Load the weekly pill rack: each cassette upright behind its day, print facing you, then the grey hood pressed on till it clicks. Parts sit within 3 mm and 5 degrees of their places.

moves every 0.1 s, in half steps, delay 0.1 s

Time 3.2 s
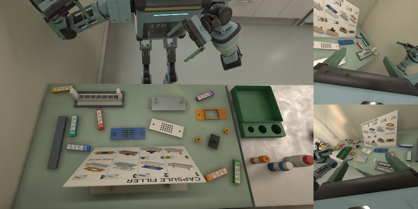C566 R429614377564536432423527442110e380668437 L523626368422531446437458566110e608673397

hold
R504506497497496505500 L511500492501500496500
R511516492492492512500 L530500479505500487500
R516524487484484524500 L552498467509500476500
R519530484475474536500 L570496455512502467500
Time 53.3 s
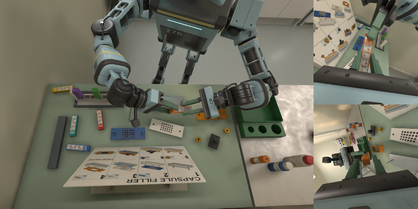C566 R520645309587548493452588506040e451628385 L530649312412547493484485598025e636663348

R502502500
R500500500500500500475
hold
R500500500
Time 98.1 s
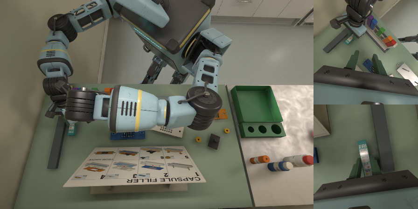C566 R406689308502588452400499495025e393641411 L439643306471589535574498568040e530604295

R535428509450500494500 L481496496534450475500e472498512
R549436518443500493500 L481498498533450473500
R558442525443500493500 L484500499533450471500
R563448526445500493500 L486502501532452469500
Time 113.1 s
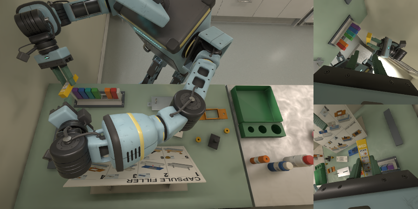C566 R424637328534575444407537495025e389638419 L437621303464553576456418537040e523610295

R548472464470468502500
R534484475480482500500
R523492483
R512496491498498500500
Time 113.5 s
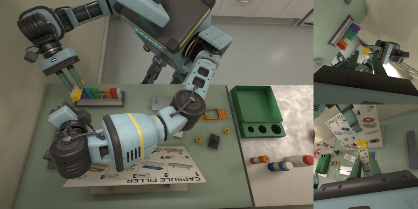C566 R434631320545564438411533469025e392640414 L437621303464553576456418537040e523610295

hold
hold
hold
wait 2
L504508518503498504500
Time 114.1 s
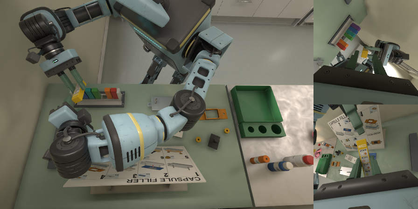C566 R435631320545564438411533469025e392640413 L437621303464553576456418537040e523610295

L507516535505496505500
R502500500 L501520536
L492518532
L489514525
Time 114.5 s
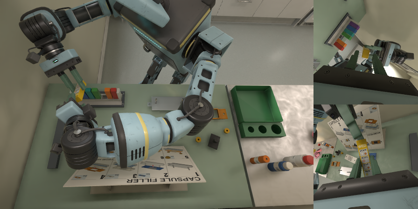C566 R435631320545564438411533469025e392640413 L438624309461551577458416534040e530613291

L493510514
hold
hold
L500500500500500500475
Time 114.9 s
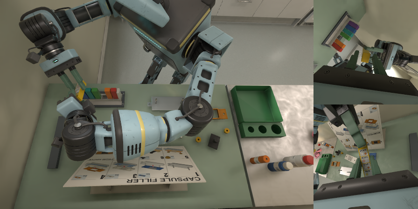C566 R435631320545564438411533469025e392640413 L436626312461551577458416534040e530613291

hold
hold
hold
hold
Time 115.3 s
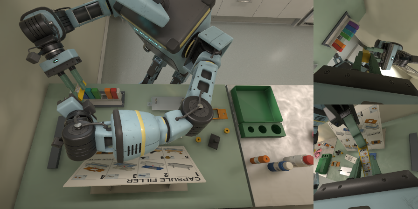C566 R435631320545564438411533469025e392640413 L436626312461551577458416534019e530613291

hold
L500500500500500500495
hold
hold
R500500500500500500521
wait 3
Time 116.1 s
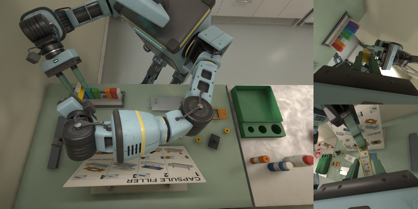C566 R435631320545564438411533469046e392640413 L436626312461551577458416534019e530613291

hold
hold
R494492509
R483476524
R464472532503504505500 L500504510496500503500
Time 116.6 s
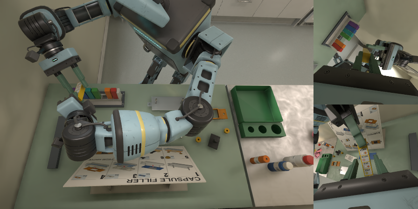C566 R433629322545564438411533469046e391639415 L436626312461551577458416534019e530613291

R439482529507510513500 L501512524487502505500
R418510509508514519500 L502522540473506508500
R408548482511516522500 L504530556457510509500
R406578462513516522500 L503534565447512511500
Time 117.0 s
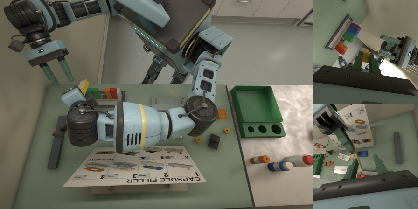C566 R419629325533571438406524478046e389635419 L437630319461560570462421548019e532612291

R413590455510514518500 L504534569443516510500
R424598450508512517510 L504534569442518506500
R434602448508512517500 L504534569444520504500e481436537
R444606446507512515500 L504534560447522501500e474436544
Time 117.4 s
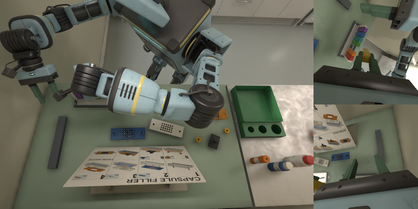C566 R401649315516579441401512489056e390638416 L437637334465583543474447581019e533601295

R454610446505510515500 L506530548449522498500e471442547
R467604450505508515500 L505526536453520498500
R479592457504508511500 L503524526460518496500
R489570468502506508500 L503520516468514494500e468490525
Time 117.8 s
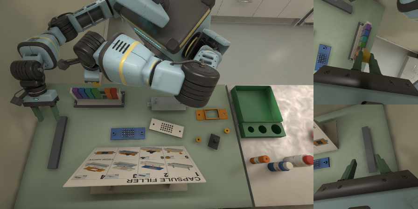C566 R392672304504583445400502496056e395644409 L438644344470594514489482598019e526589304

R498548480 L502516508474512495500e472502514
R500524488 L501512504483508495500e480502510
R501510496 L500512502491504498500e489498508
L500510502496502499500e495498505
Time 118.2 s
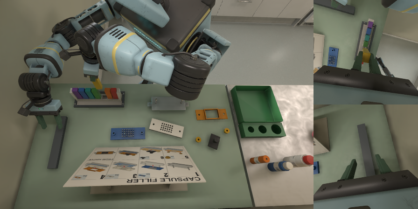C566 R391681300501584445400499498056e398648405 L439648346475597500496499600019e520587309

hold
hold
hold
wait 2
L500520500
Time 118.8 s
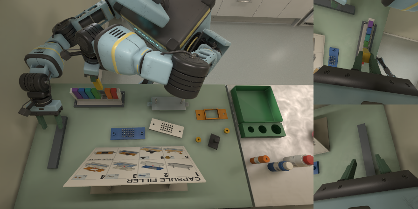C566 R391681300501584445400499498056e398648405 L439649346475597499497500600019e520587309

L498542500502500500500
L498558500
L500566500
L500566500
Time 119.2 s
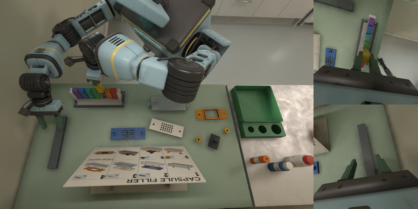C566 R391681300501584445400499498056e398648405 L438658346475597500497499600019e518590308

L500558500
L500542500
L500526500500502500500
L500510500
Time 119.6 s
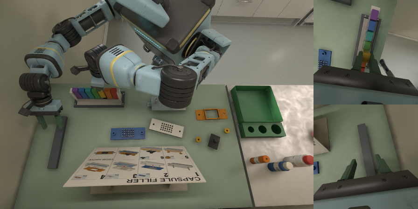C566 R391681300501584445400499498056e398648405 L438670346475597500497499600019e515595306

hold
hold
L500500500
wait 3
L502502500500498502500
L502506500
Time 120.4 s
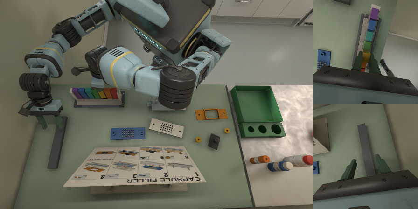C566 R391681300501584445400499498056e398648405 L439671346475597500497499600019e515596306

L502508500e499496504
L500510500
L500510500
L500510502
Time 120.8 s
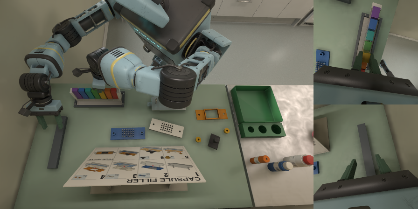C566 R391681300501584445400499498056e398648405 L439672346474597500497499600019e515596306

L500512500
L500510500
L500510500
L500510500
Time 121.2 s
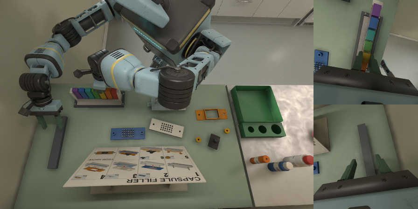C566 R391681300501584445400499498056e398648405 L439675346474597500497499600019e515597306

L500510500
L500510500
L500512500
L500512500
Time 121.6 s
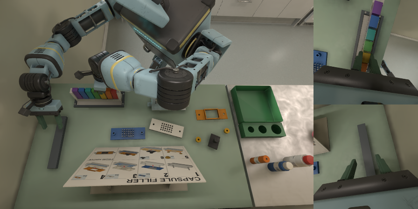C566 R391681300501584445400499498056e398648405 L439677346474597500497499600019e514598306

L500510500
L500506500
L500500500
hold
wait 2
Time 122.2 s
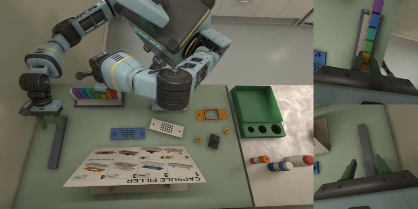C566 R391681300501584445400499498056e398648405 L439678346474597500497499600019e514598306

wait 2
R498520482 L500500500500500500515
R499542465
R501556457
R499558457 L500496498
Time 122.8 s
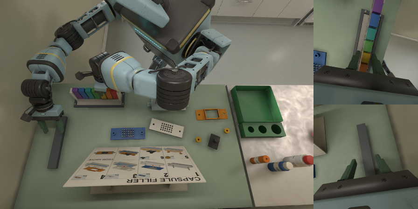C566 R391689294501584445400499498056e403650399 L439678346474597500497499600034e513598306

R499554467 L500476500
R500544480500500500471 L502454498
R500530490 L505446485509494502500
R499518494 L511452465521488504500
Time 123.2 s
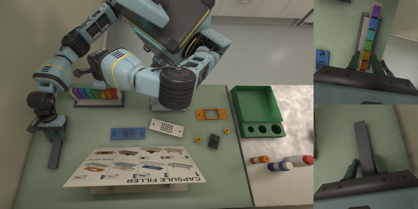C566 R391699289501584445400500498036e410652393 L439670344474596502495496600034e517596305

R499512496 L520478430527484503500
L525506403529484502500
L528526390527486503500
L528530390525486501500e575554456
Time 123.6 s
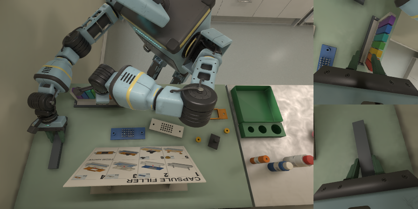C566 R391699289501584445400500497035e411652393 L444668329470594517485478596034e529602295

L529532392525486501500
L528530396522488499500
L526526409520490498500
R500508500 L519518427516490499500
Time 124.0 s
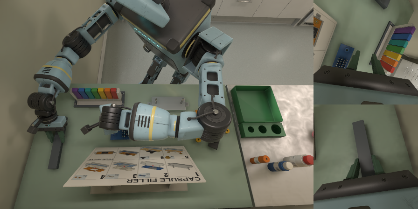C566 R391699289501584445400500497035e410652393 L450675306467590530476461589034e544615287

R500490500 L512512449510494500500
R502468502 L508506470
R510444510502508500500 L503502487
R521436524504516499500
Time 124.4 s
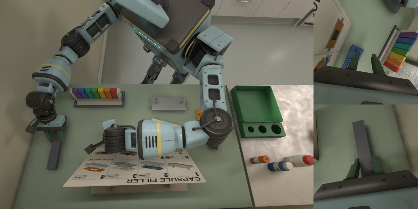C566 R392692289500584446400500500035e408650394 L453677296466587535473455585034e548621286

R532432536507524496500
R538428545509530496500
R542426555509536496500
R546424562509540496500
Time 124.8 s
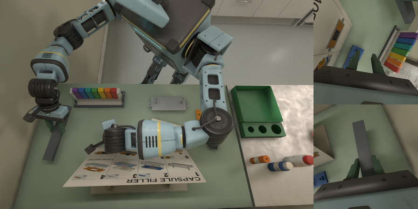C566 R399679297492587451402501518035e403645399 L453677296466587535473456585034e548621286

R547426570509544496500
R546430574509548496500
R543438577508554498500
R541444579506556499500e495460505
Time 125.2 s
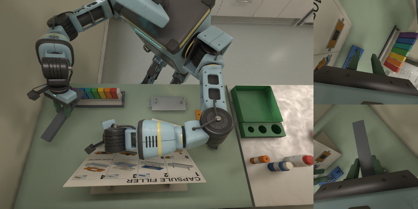C566 R410662315476590463417501555035e398636403 L453677296466588535473456585034e548621286

R537456580504558501500e493442514
R533466581503558504500e497426513
R528478574501556506500e500428512
R524492567499554506500e505438505
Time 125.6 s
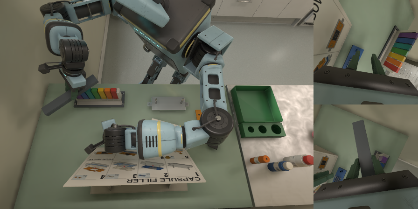C566 R416654330463590476443499582035e397626405 L453677296466588535473456585034e548620286

R522498559498554509500e513440501 Le500500498
R521506553496554511500e518446496
R520512545494552511500e523450491
R520520537494548511500e528454486
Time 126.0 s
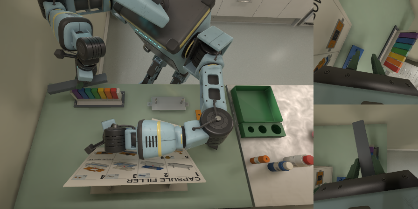C566 R421655343450586491480498598035e399613406 L453677296466588535473456585034e548621286

R526534525496530509500e526462486
R534552515e524470487
R531550502e527476482
R523538491e525482483
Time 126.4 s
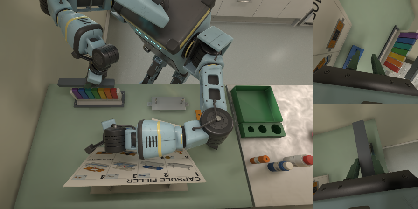C566 R427663348444583499498500600035e405605403 L453677296466588535473456585034e548621286

R516524489e520488486
R508514490e512492491
R503506495e507492496
hold
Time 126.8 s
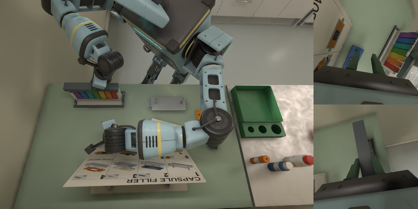C566 R430668345445583499498500600035e410602400 L453677296466588535473456585034e548621286

hold
hold
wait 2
R502504502
R505508503500500498500
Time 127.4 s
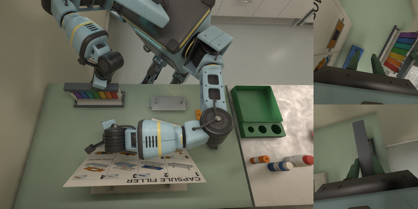C566 R430668345445583499498500600035e410601399 L453677296466588535473456585034e548621286

R507508503
R506508501
R504510501
R502510500
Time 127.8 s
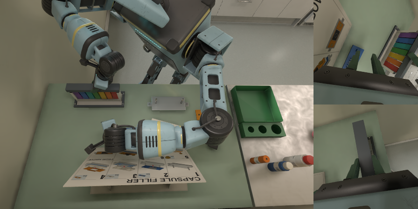C566 R431670346446584499498500600035e410602399 L453677296466588535473456585034e548621286

R500508500
R500508500
R500510500
R500510500
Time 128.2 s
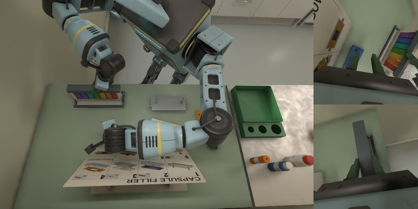C566 R431672346446584499498500600035e410603398 L453677296466588535473456585034e548621286

R500508500
R500500500
hold
hold
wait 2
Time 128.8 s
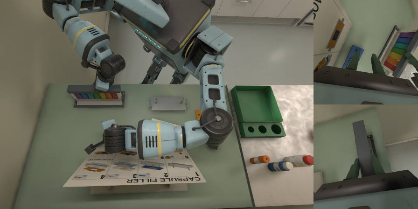C566 R432673346446584499498500600035e410604398 L453677296466588535473456585034e548621286

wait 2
R498500498
R496500499500502500500
R496502499
R498502498
R502500498
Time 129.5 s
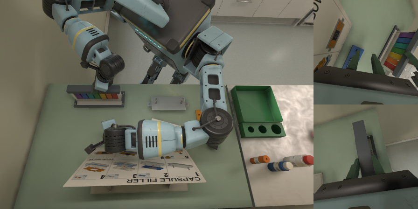C566 R431674346446584499499500600035e410604398 L453677296466588535473456585034e548621286

R502500500
R502502502
R498502502
R498502500
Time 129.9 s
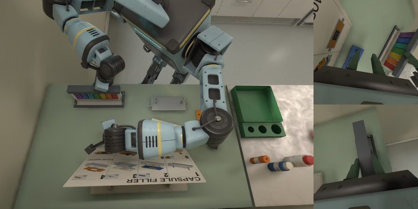C566 R431674346446584499499500600035e410604398 L453677296466588535473456585034e548621286

hold
hold
hold
R500502500
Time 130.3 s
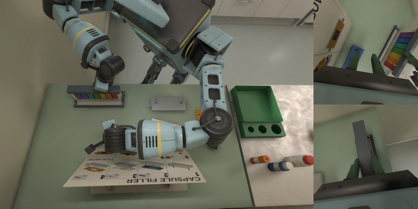C566 R431674346446584499499500600035e410604398 L453677296466588535473456585034e548621286

R500508500
R500514500
R502516498
R500518500
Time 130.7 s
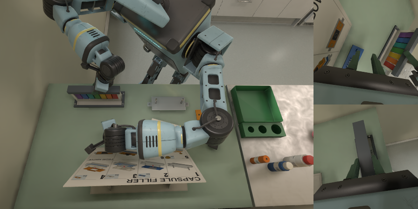C566 R431675346446584500499500600036e410605398 L453677296466588535473456586034e548621286

R500518500
R500520500
hold
R500522500
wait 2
R500502498500500498500
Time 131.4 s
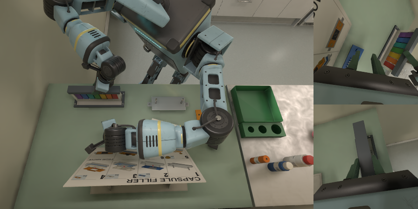C566 R431675346445583499499500600035e410605397 L453677296466588535473456586034e548621286

R500504500499500496521
hold
hold
hold
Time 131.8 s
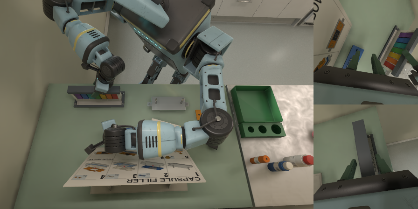C566 R431675345446584499499501600056e410605398 L453677296466588535473456585034e548621286

R500496500
R500476500
R500452502
R503434514
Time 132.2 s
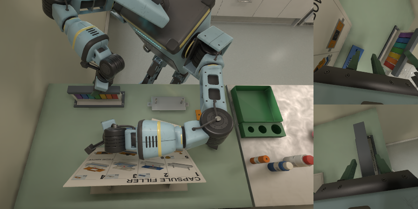C566 R431672346446584499499501600056e410604398 L453677296466588535473456585034e548621286

R508426529
R511434545
R513450551
R510466541
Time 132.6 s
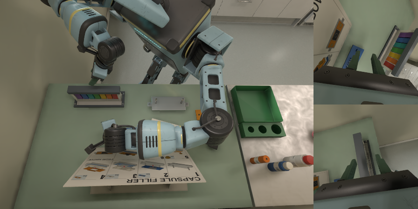C566 R433657353446584498499501600056e409596404 L453677296466588535473456585034e548621286

R507478525
R502490512
R500498502
hold
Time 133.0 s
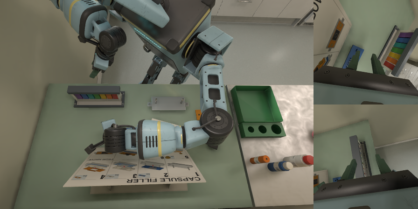C566 R434653358446584499499501600056e408593409 L453677296466588535473456585034e548621286

hold
hold
hold
hold
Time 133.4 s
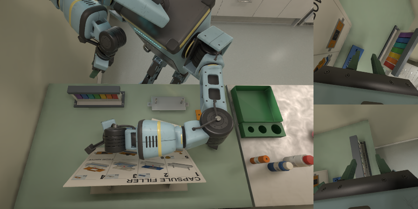C566 R434653358446584499499501600056e408593408 L453677296466588535473456585034e548621286

hold
hold
hold
hold
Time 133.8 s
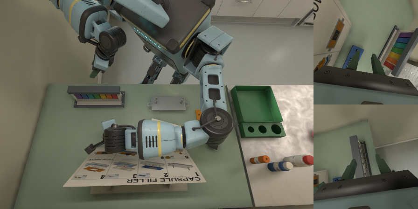C566 R434653358446584499499501600056e408593408 L453677296466588535473456585034e548621286

done
